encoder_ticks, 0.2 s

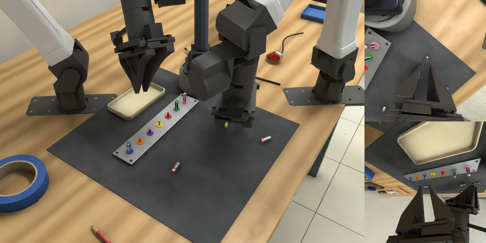R joints 93 -27 135 64 124 53, 116 -139 82, 55 15 -82, -55 80 -22, 18. L joints 62 11 117 59 82 48, 126 61 25, -18 4 -98, 23 97 0, 22. Camera 728 -98 530, -74 6 -67, 7 100 1
3111,1740,3587,2774,3456,2649,18,2748,2172,3383,2716,2983,2591,22

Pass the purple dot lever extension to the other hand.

3111,1740,3587,2774,3456,2649,18,2748,2179,3392,2697,2986,2588,22
